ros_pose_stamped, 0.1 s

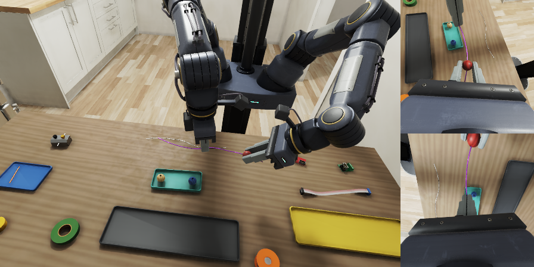R 602 -84 148, -8 8 -99, 96 29 -5, 1. L 589 37 131, -12 -70 -71, -98 17 0, 23. Camera 1005 -27 570, -72 -13 -68, -21 98 4
right_pose: {position: {x: 0.6018, y: -0.0839, z: 0.1475}, orientation: {x: -0.595, y: -0.802, z: -0.009, w: 0.056}}
right_gripper: {position: 0.0006}
left_pose: {position: {x: 0.5892, y: 0.0368, z: 0.1315}, orientation: {x: 0.594, y: -0.708, z: 0.246, w: 0.293}}
left_gripper: {position: 0.0233}

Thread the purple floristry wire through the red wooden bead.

right_pose: {position: {x: 0.5943, y: -0.0659, z: 0.1457}, orientation: {x: -0.639, y: -0.767, z: -0.020, w: 0.060}}
right_gripper: {position: 0.0026}
left_pose: {position: {x: 0.5893, y: 0.0367, z: 0.1314}, orientation: {x: 0.594, y: -0.708, z: 0.247, w: 0.292}}
left_gripper: {position: 0.0000}
